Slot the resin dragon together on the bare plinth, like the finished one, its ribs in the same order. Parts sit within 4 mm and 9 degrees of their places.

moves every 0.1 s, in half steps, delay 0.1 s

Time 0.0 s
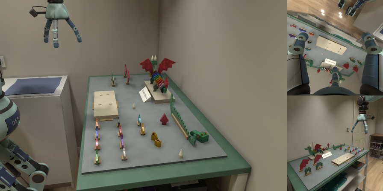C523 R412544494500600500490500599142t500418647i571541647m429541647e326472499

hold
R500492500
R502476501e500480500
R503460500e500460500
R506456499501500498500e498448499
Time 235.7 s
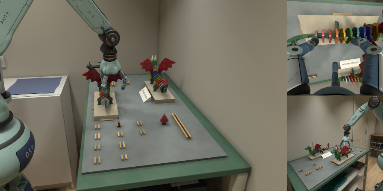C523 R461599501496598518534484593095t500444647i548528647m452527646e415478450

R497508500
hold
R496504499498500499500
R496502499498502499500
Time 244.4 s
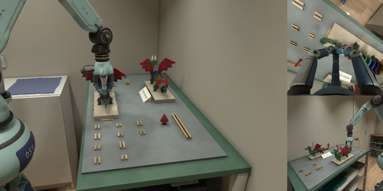C523 R456599485501600495482506598003t500490647i506506645m494506645e410475448

R506510499495502506500
R506514499
R501514498499500502500
R498512499
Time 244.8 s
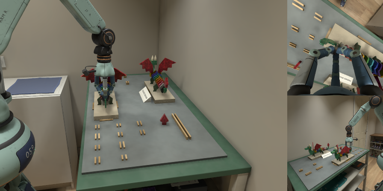C523 R457601484498600492483507598003t500490647i506506645m494506645e413477449

R500510500
R500510500
R500510500
hold
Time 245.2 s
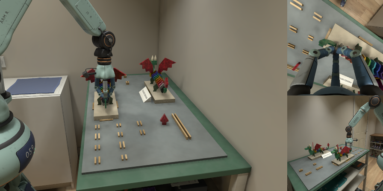C523 R457603484498600492483507598003t500490647i506506645m494506645e414477450

hold
hold
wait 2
R498500499503500500500
R498498499507500498500
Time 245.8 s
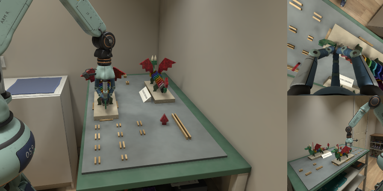C523 R457604484498600492483507598003t500490647i506506645m494506645e414478450

R498500499508500496500
R498504499507500498500
R498508499
R499512502
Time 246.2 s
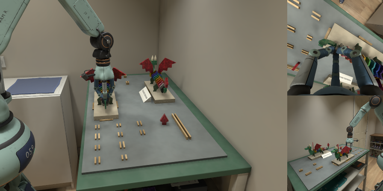C523 R457604484500600497483503598003t500490647i506506645m494506645e413476448

R499510502
hold
hold
R500504500
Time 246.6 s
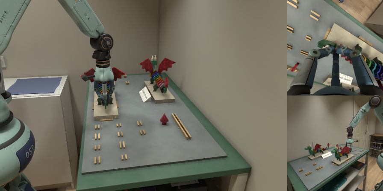C523 R456605484500600498483502598003t500490647i506506645m494506645e413477449

hold
hold
hold
Rt500507497i495496497m506495497
Rt500499500i499500500m501500500
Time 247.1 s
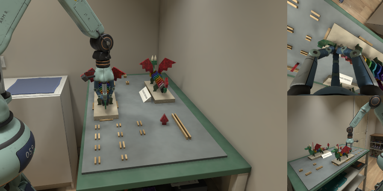C523 R456605484500600498482502598003t500490647i506506645m494506645e413477449

Rt500498500i502501500m498501500
Rt500496500i504502500m496502500
Rt500494499i505502500m495502500
Ri507502502m494502501
